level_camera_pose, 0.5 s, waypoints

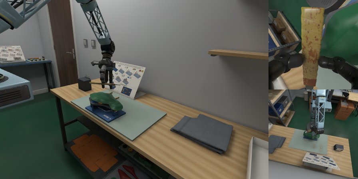R -190 297 869, -1 79 -61, 1 61 79, 25, tips 0 -30 160, 30 127 155, 0 19 158, -30 121 161. Base. Camera 514, 1 36 93, 100 -4 0
R453574467499579439501561579025t500500500i500500500m500500500r500500500 B500500500

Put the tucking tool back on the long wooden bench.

R493580440513594469461533586010t500507497i500499501m500491496r500503497
